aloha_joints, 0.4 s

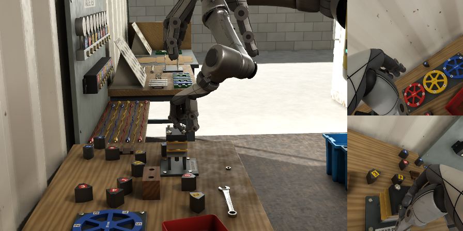R joints 84 54 -116 135 37 -87 147, 525 -197 974, 0 0 -100, 83 -56 0, 0, tips 18 39 123, 19 60 123, 7 48 68, -12 46 60. L joints 84 102 -66 121 -92 67 -136, 499 342 1265, 0 0 -100, -100 0 0, 104, tips 9 10 133, 25 -112 135, 6 -113 135, -11 -113 131. Torso joints 831. Base. Camera 570 1071 1349, -1 -97 -25, -100 2 -2
[1.468, 1.784, -1.144, 2.120, -1.604, 1.176, -2.370, 1.00, 0.009, 0.010, 0.133, 0.025, -0.112, 0.135, 0.006, -0.113, 0.135, -0.011, -0.113, 0.131, 1.468, 0.937, -2.029, 2.353, 0.641, -1.510, 2.565, 0.00, 0.018, 0.039, 0.123, 0.019, 0.060, 0.123, 0.007, 0.048, 0.068, -0.012, 0.046, 0.060, 0.831, 0.000, 0.000, 0.000]

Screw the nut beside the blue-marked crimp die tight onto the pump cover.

[1.469, 1.784, -1.143, 2.119, -1.603, 1.177, -2.370, 1.00, 0.009, 0.010, 0.133, 0.025, -0.112, 0.135, 0.006, -0.113, 0.135, -0.011, -0.113, 0.131, 1.469, 0.938, -2.028, 2.354, 0.643, -1.511, 2.563, 0.00, 0.020, 0.063, 0.111, 0.023, 0.039, 0.111, 0.007, 0.048, 0.068, -0.012, 0.046, 0.060, 0.831, 0.000, 0.000, 0.001]
